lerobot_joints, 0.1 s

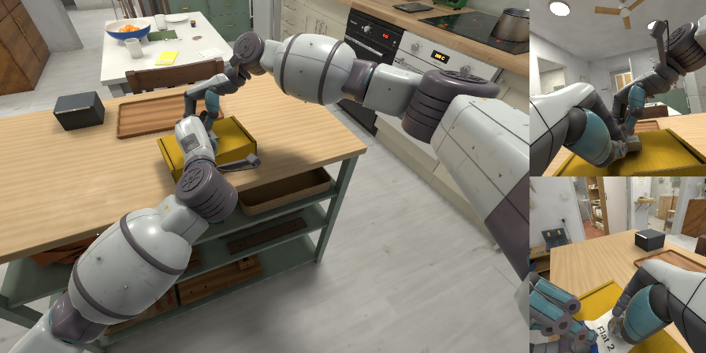R joints 104 41 -77 76 119 -61 -11, 815 -101 94, -41 39 -82, 70 72 0, 0, tips 23 46 153, 24 71 155, 8 55 93. L joints 69 18 -61 116 -26 -78 87, 754 -108 109, 69 -28 -67, -72 -29 -63, 0, tips 22 -45 153, 26 -60 154, 9 -56 79. Torso joints 414. Base. Camera 216 -33 516, 63 -28 -72, -41 -91 0
{"right_j1.pos": 103.9, "right_j2.pos": 40.8, "right_j3.pos": -76.9, "right_j4.pos": 75.6, "right_j5.pos": 119.1, "right_j6.pos": -60.9, "right_j7.pos": -11.4, "right_grip.pos": 0, "right_thumb_x.pos": 23.0, "right_thumb_y.pos": 45.5, "right_thumb_z.pos": 152.9, "right_index_x.pos": 24.4, "right_index_y.pos": 70.6, "right_index_z.pos": 155.1, "right_middle_x.pos": 8.4, "right_middle_y.pos": 54.5, "right_middle_z.pos": 93.2, "left_j1.pos": 68.8, "left_j2.pos": 18.4, "left_j3.pos": -60.8, "left_j4.pos": 115.7, "left_j5.pos": -26.4, "left_j6.pos": -77.6, "left_j7.pos": 86.9, "left_grip.pos": 0, "left_thumb_x.pos": 21.6, "left_thumb_y.pos": -45.2, "left_thumb_z.pos": 153.2, "left_index_x.pos": 25.8, "left_index_y.pos": -59.9, "left_index_z.pos": 153.6, "left_middle_x.pos": 8.8, "left_middle_y.pos": -56.1, "left_middle_z.pos": 78.6, "t1.pos": 413.6, "forward.pos": 0.0, "left.pos": 0.0, "turn_left.pos": 0.0}

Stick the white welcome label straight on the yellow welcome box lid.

{"right_j1.pos": 104.1, "right_j2.pos": 41.0, "right_j3.pos": -76.8, "right_j4.pos": 76.2, "right_j5.pos": 119.0, "right_j6.pos": -60.9, "right_j7.pos": -10.9, "right_grip.pos": 0, "right_thumb_x.pos": 21.3, "right_thumb_y.pos": 45.7, "right_thumb_z.pos": 152.8, "right_index_x.pos": 24.3, "right_index_y.pos": 71.0, "right_index_z.pos": 155.4, "right_middle_x.pos": 8.4, "right_middle_y.pos": 54.6, "right_middle_z.pos": 93.1, "left_j1.pos": 68.8, "left_j2.pos": 18.4, "left_j3.pos": -60.8, "left_j4.pos": 115.8, "left_j5.pos": -26.4, "left_j6.pos": -77.7, "left_j7.pos": 86.9, "left_grip.pos": 0, "left_thumb_x.pos": 25.7, "left_thumb_y.pos": -60.2, "left_thumb_z.pos": 148.2, "left_index_x.pos": 27.5, "left_index_y.pos": -51.1, "left_index_z.pos": 150.2, "left_middle_x.pos": 8.8, "left_middle_y.pos": -55.3, "left_middle_z.pos": 79.3, "t1.pos": 413.4, "forward.pos": 0.0, "left.pos": 0.0, "turn_left.pos": 0.0}
